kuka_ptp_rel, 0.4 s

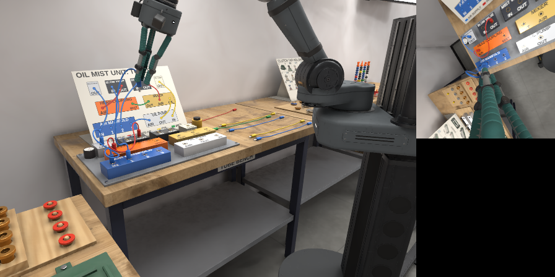R joints -45 25 27 64 -28 82 20, 645 265 1093, 36 6 -93, -34 -92 -19, 15. Torso joints 715. Base. Camera 253 963 1184, 26 -91 -33, -96 -28 0

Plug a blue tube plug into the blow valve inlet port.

PTP_REL {A1 8.13, A2 -0.04, A3 7.62, A4 -2.68, A5 7.23, A6 -7.19, A7 -10.01}
GRIP(0.3)
